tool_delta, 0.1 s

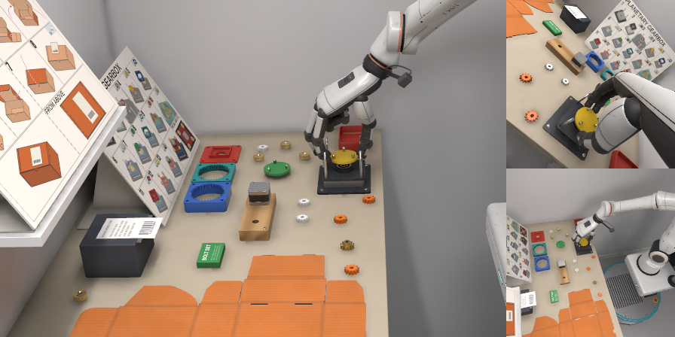R 128 807 1674, 1 100 7, -100 1 -2, 54, tips 21 28 177, 34 104 178, 9 104 178, -14 61 79, -31 59 72. Base. Camera 1677, -4 44 90, 100 9 0

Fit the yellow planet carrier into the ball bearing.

R500500501500500500485t500511499i499494500m500495499r500500500l501500501
